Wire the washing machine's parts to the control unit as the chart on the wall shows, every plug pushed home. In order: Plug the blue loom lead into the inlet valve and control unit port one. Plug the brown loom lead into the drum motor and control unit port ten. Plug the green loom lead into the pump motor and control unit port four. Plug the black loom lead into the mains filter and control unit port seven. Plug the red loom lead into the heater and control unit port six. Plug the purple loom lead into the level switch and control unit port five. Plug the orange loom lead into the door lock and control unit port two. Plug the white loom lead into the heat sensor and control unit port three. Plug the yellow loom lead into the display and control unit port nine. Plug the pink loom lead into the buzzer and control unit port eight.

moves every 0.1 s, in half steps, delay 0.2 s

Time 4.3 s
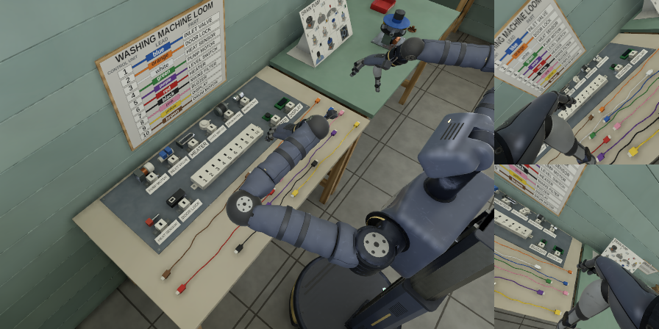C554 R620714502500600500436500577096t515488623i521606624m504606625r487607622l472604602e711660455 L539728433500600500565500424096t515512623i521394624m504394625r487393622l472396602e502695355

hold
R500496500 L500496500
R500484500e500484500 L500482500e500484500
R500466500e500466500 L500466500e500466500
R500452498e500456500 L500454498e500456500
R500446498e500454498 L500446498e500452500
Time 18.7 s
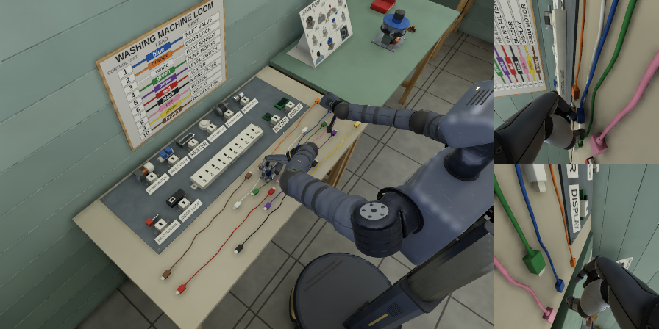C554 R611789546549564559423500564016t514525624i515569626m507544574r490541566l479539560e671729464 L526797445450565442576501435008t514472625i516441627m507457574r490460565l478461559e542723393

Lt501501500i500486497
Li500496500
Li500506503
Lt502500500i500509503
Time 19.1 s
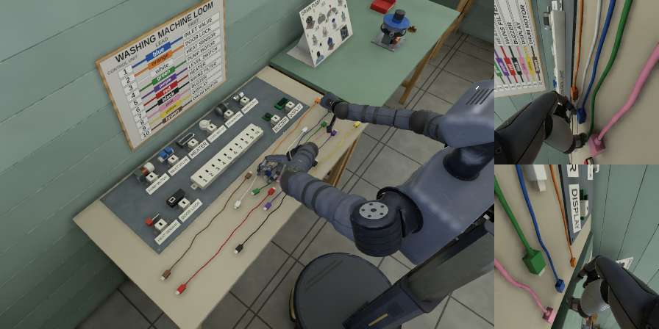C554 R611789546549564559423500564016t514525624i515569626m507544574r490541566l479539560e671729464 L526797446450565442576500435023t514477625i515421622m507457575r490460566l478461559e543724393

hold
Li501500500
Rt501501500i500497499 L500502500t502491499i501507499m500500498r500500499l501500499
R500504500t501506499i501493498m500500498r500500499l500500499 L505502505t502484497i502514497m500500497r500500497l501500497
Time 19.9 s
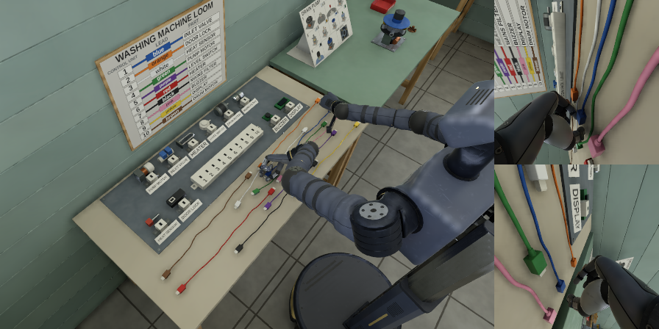C554 R611790546550564559423500564010t515529624i516564625m506543573r490540566l479539559e670729464 L527797447450564442576500435001t516463622i516439623m507457572r490460563l479461557e544724394

R502520500t500496501l500500501 L511500515t499509503i499494502m500500497r500500497l501499498e525506506
R500518500i499506501r500500502 L509500513t499511503i499493503m500500497r500499498l500499498e521506505
R498514500 L508502510t499512503i498491503m500500503r499500504l500501503e517504504
R500512500 L504502507i499492502l500501504
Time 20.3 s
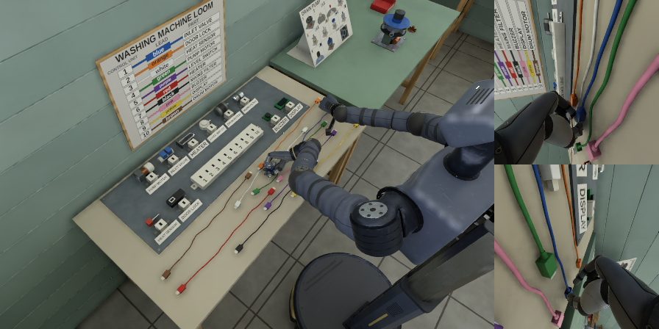C554 R611794546550564559423500564010t515529624i516565625m506543574r490540566l479539559e668730462 L530797450450564442576500435000t516460621i516442623m507456568r491460560l479460554e550726395

R500508500 L503502505t500505501i499493502r500500504
Lt501503501m499500502r500500502l500500502
Li500497501m499500502r500500502l500500502
Lt501502500i500498500m500500502r500500502
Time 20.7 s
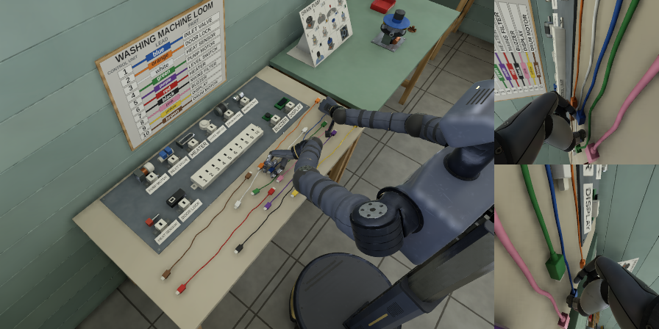C554 R611797546549564559423500564014t515527625i515567625m506543575r490540566l478539559e667731462 L531797452450564442576500435011t514472624i515433625m507457571r490460564l479460557e553726396

Li500499500m500500502
Rt500506500i500495500 Lt501495500i501507500m500500502
Lt501495500
Rt500506500i500495500 L499502498500500500500t501495500i501509499
Rt500505500i501495500 Lt500495500i501511499
Rt500505500i500495500 Li501509499
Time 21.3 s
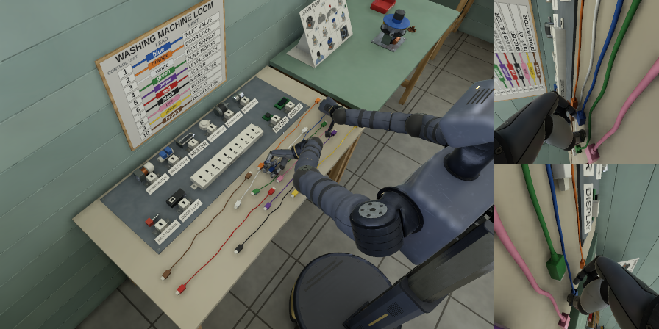C554 R611797546549564559423500564008t515531625i515563626m506543574r490540566l478539559e667731462 L531797452450564442576500435009t515470625i515434627m506457574r490460566l479460559e553726396

Rt500505500i501494500 Lt500495500i501508499
Rt500505500i501494500 Lt500495500i501509499
Rt500505500i501494500 L500504498t501498499i501506498
R500502500t500506500i501493499 Lt501491497i502513495m500500498r500499499l500500499
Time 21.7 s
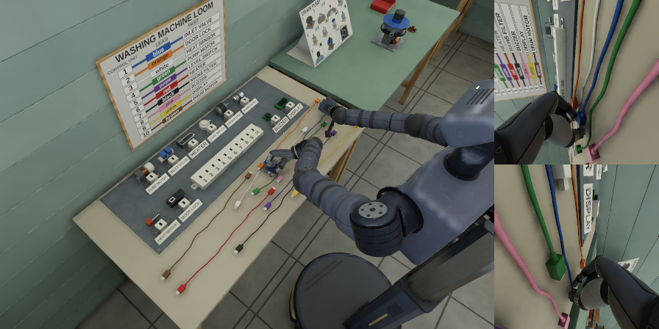C554 R611797546549564559423500564000t515537625i516558626m506543575r490540566l478539559e667731462 L531797452450564442576501435001t515466625i515441627m506457574r490460566l479460559e553726396

Rt500507499i501492498 Lt502483493i503518492m500500497r500500497l500500497
Rt500507499i501492498 Lt503479492i504519491m500500497l501500497
Rt500506498i501493498 Lt502485494i503516493m500500497r500500497
Rt501511496i502487496m500500498r500500498l501500498 Lm500500497r500500497l501499498
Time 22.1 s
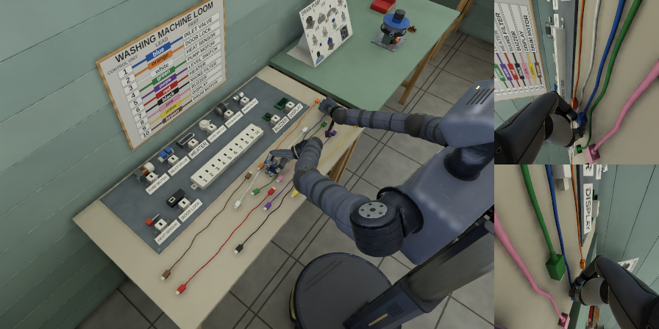C554 R611797546549564559423500564000t515540626i516555626m506543574r490540566l478539559e667731462 L531797452450564442576501435000t515461623i517449625m506457572r490460565l478460558e553726396

Rt501512496i502486496m500500497r500500497 Lm500500497r500500497l500500498
Rm500500497r500500497l501500497 Lm500500497r500500497l500500498
Rt501514495i502485495m500500497r500500497 Lt501503502i499496501m500500502r500500502l500501502
Rt501515494i503484494m500500497r500500497l501500498 Lt501500502m500500507r500500506l500501505
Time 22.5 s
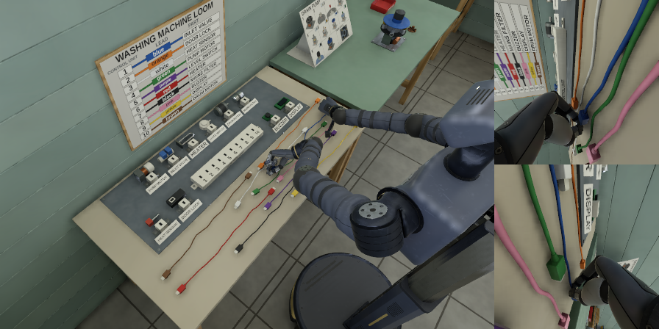C554 R611797546549564559423500564000t515540625i516554626m506543573r490540564l479539558e667731462 L531797452450564442576501435000t515459623i518450624m506457568r490460561l479460555e553726396

Rm500500497r500500497l500500498
Ri503484494m500500497r500500497l500500498 Lt500495500l500500503
Rt501517494i503482493m500500497l500500498 Lt501494498i501504499m500499500l500500501
Rt501519493i503480492m500500497r500501497l500501498 Lt502488495i502511496m500500497r500500498l500499498
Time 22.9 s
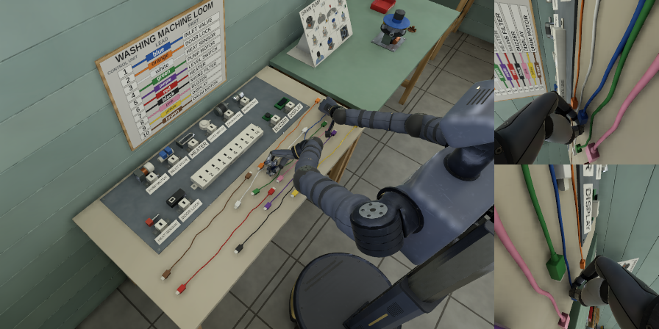C554 R611796546549564559423500564000t515540625i516554626m506544569r490540561l479539555e667731462 L531797452450564442576501435000t515461625i517448625m506457573r490460565l479461559e553726396

Rt501521492i503478491m500500497l500501498 Lt503483492i503516492r500500497l501500497
Rt502522491i504477490 Li503516493m500500497l501499497
Ri503477490m500501498r499501499l500501499 Li503516493m500500497r500500497l501499498
Lm500500497r500500497l500500498
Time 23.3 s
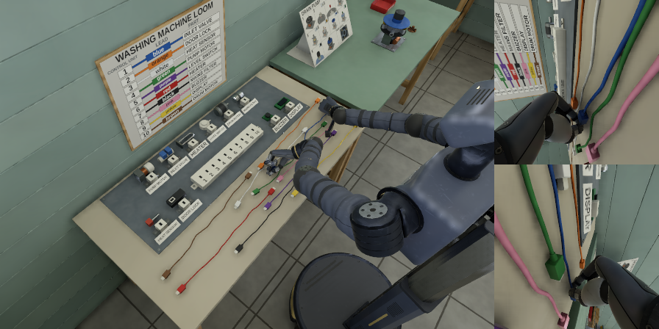C554 R611796546549564559423500564000t516540625i517554626m506544565r491541558l479540552e667731462 L531797452450564442576501435000t514458624i517449625m506457572r490460564l479461557e553726396

Rm500501499r499501499l500501499 Lt503484494m500500497r500500497l500500498
Rr500501499 Lm500500497r500500497l500500498
Rr500502499 Lm500500497l500499498
Rt502521492i504479491r500501500 Lt503485494i503514494l500500499
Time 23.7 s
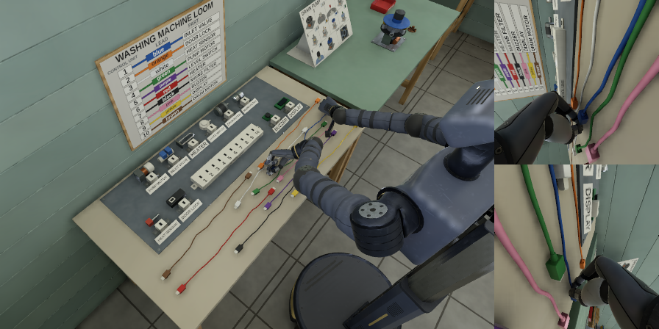C554 R611796546549564559423500564000t515540625i517554626m506545563r490542557l478541551e667731462 L531797452450564442576501435000t514458623i517449625m506457568r491460560l479460555e553726396

Rt501509496i501490496m500499504r500499502l501499503 Lt502496497i501504497m500500502r500500502l501500501
Rt500493499i499510500m500498508r500498506 Lt501510500i498490500m500500506r500500504l501502503
Rt500486499i498516500m500499506r500498508l501498507 Lt500516501i496483501m500501507r500501504l500501505
Rt500484500i499515499m500500503r500499507l500499504 Li497482502m500500503
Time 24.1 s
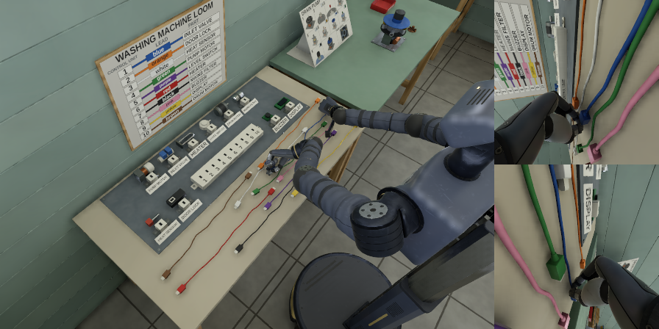C554 R611796546549564559423500564000t515540625i516554626m506545564r490542557l478541551e667731462 L531796452450564442576501435000t515458623i519449625m506457566r491460559l479460553e553726396

Rt500490500i499512499m500500502 Li498483501m500500502r500500502l500500503
Rt500497500m500500502r500500502l500500502 Li498488500m500499502
Ri500502500m500500502 Lt501502500i499493500r500500502
Ri500498500m500500502 Li500500501r499499501l500500501
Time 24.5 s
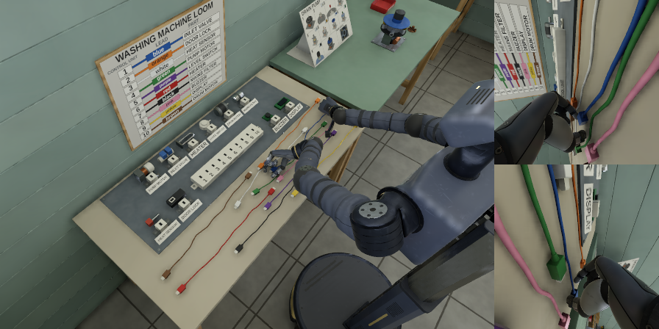C554 R611797546549564559423500564016t515525624i515569625m506543570r490540565l479539557e667731462 L531797452450564442576501435013t514473624i515432625m506457572r491461563l479461558e554726396

Ri500497500m500500502 Li501505500r499499501
Rt501504500 Li501501500
Rt501511498i501492499m500500499r500500498l500500499 Lt502493499i502508499m500500499l500500499
Rt502517496i502486497m500500497r500500497l501500497 Lt502486497i502514497m500500497r500500497l501500497
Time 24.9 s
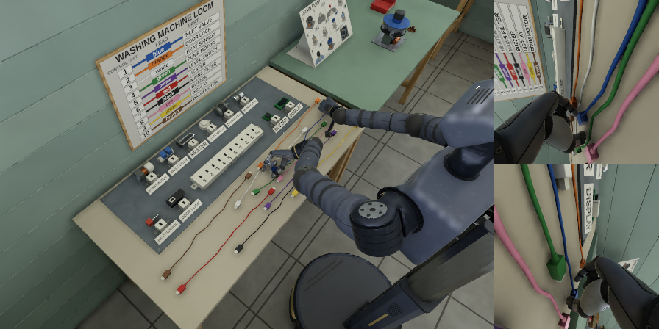C554 R611797546549564559423500564017t515525624i515570625m506543573r490540566l479539559e667731462 L531797452450564442576500435018t514474624i514426626m506456574r490460565l479461560e553726396

Rt500496501i500500501m500500501r500500501l500500501 Lt502482495i502518495
Rt499490502r500500502 Lt501490497i501512497m500500497r500500497l501499497
Rt499488502i499508502l500500502 Lt500501500i500502500m500500497r500500497l501500497
Rt500496500i499505500 L500500500t500508502i500496502m500500497l500500498
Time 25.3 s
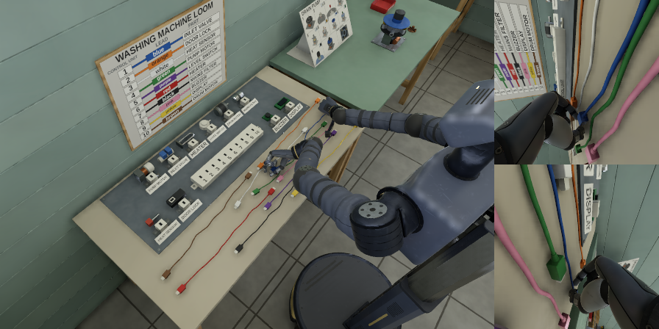C554 R611797546549564559423500564001t516536622i516561624m506543572r490540564l479539557e667731462 L531797452450564442576500435000t516462621i516439623m507456571r490460563l479461557e553726396

Rt500499500 Lt499509503i499494502m500500497r500500497l500500498
R500498500 L498498500t500508502i499493502m500500497r500499498l500499498
R500490502i500499500 L498492500t500506502i499493502m500500499r500498499l500499499
R501482502 L501482502t500505501m500500501r500499501l500499501
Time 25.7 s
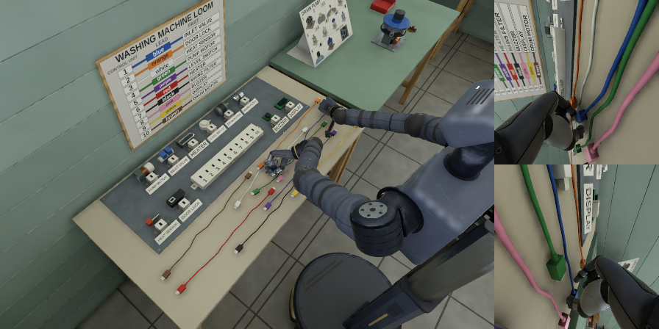C554 R611797546549564559423500564016t515525624i515569625m506543574r490540566l479539559e667731462 L531797452450564442576500435001t515465622i516441623m507456568r490460560l479461554e553726396

R505474505 L506474508t499505501i499496501m500500505r500500505l500501504
R510472511 L512470511t500504501
R515476516500502502500 L517474516
R518484519 L518482519t500501500m499500502r500500502l500500502
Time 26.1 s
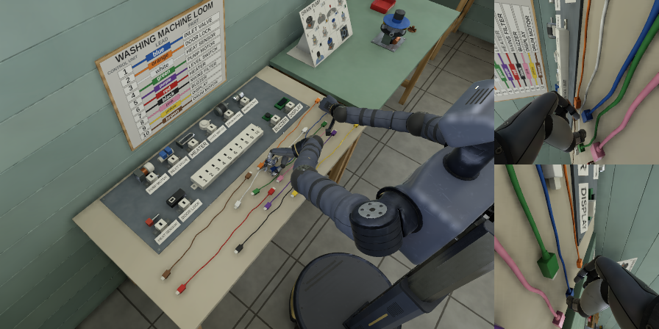C554 R612793547549564559423500564016t515525624i515569625m506543574r490540566l479539559e669730463 L531794453450564442576500435012t515472624i515434625m507456568r490459561l478460555e552725396

R514492518 L514490518m499500502r500500502
R509496513 L509496513m500500502r500500502l501500502
R505498505 L505498505m500500502
Lm500500502
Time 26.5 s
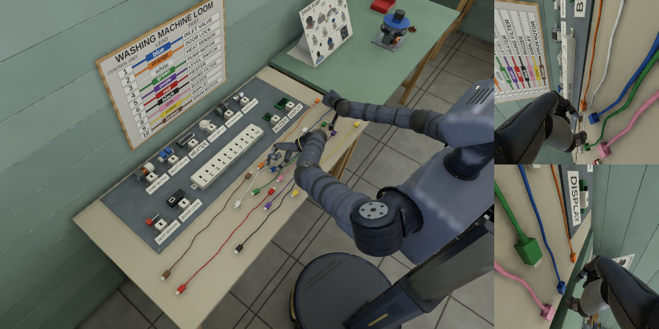C554 R615790551549565558424500565016t515525624i515569625m506543574r490540566l479539559e671728464 L535790456450564442576500435015t515475624i515432625m506457572r490460565l478461558e555723399

hold
hold
hold
L502500500500506500500
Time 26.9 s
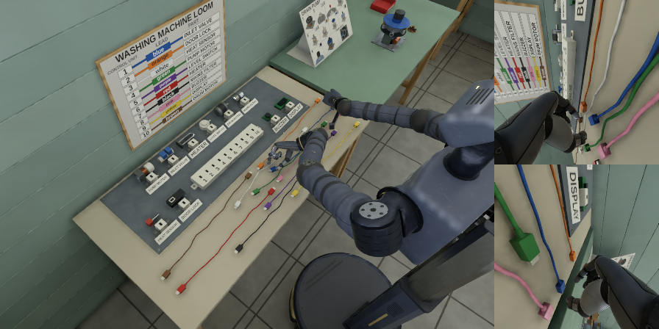C554 R616789551549565558424500565016t515525624i515569625m506543574r490540566l479539559e671728464 L536789457450564442576500435015t515475624i515432625m506457574r490459566l479461559e556723400

L504500501500514500500
L504502499500520500500
L504502499500524500500e466514477
L506500499498528500500e468520472
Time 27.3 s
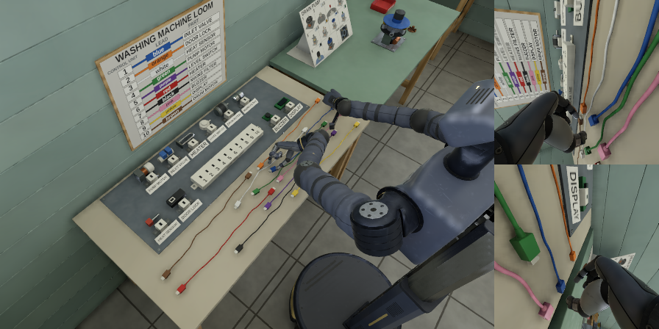C554 R616789551549565558424500565016t515525624i515569625m506543574r490540566l479539559e671728464 L536789458446564446571500430015t515475624i515432625m506457574r490459566l479461560e554723399

L508500500498528500500
L506500499500522500500e477512478
L504500499500516500500
L502500499500508500500
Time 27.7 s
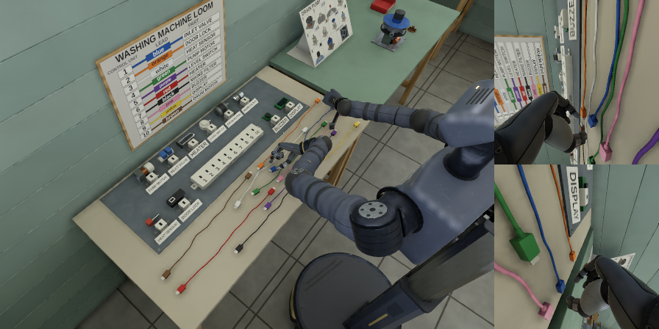C554 R616789551549565558424500565016t515525624i515569625m506543574r490540566l479539559e671728464 L537789458436564457556500417015t515475624i515432625m506457574r490459566l479461560e547726393

hold
hold
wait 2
R500508498502502499500t500503500i500498500 L500508500t500498500i500502500
R499514498502506499500t501508498i501493498m500500499r500500498l500500499 L502516500t500492498i501508498m500500499r500500499l500500499
